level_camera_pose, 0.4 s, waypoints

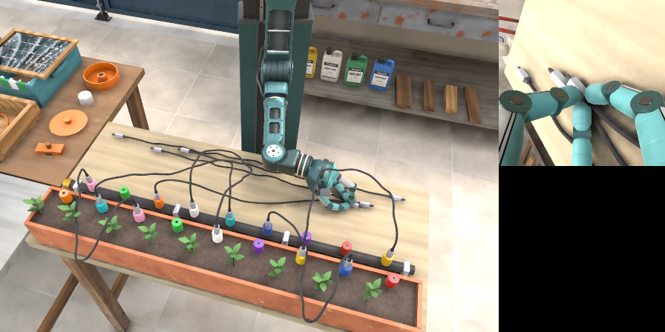R 274 965 656, 71 65 -26, -61 76 23, 6, tips 0 -11 150, 11 6 150, -9 5 148. Base. Camera 982, 0 78 63, 100 0 0
R568741414571565474439576523006t500500500i500500500m500500500 B500500500

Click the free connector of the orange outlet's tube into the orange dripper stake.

R569742413571565473439576523000t500504499i491495496m506496498
